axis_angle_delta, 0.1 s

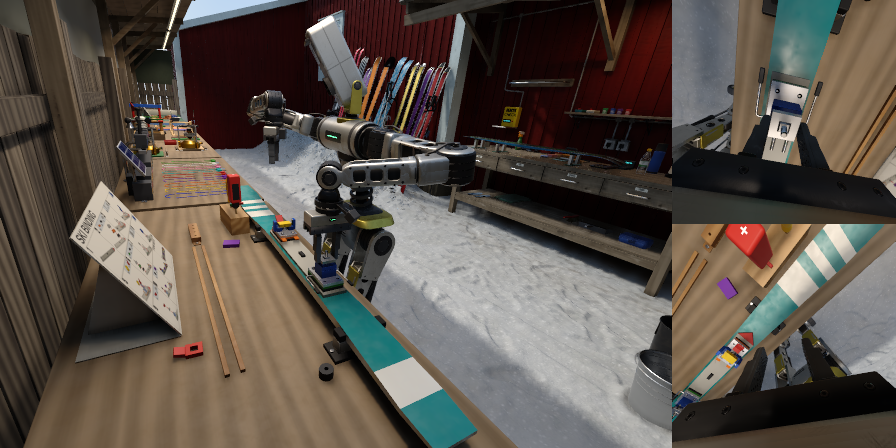R 284 -138 293, 0 0 -100, -52 -86 0, 49. L 314 391 142, 0 0 -100, 100 0 0, 37. Base. Camera 653 1053 515, -45 -82 -36, -89 46 6

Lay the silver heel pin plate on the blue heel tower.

right position: 0.0 0.0 0.0
left position: 0.0 0.0 -0.7; gripper: 2.7
base: 0.0 0.0 0.0
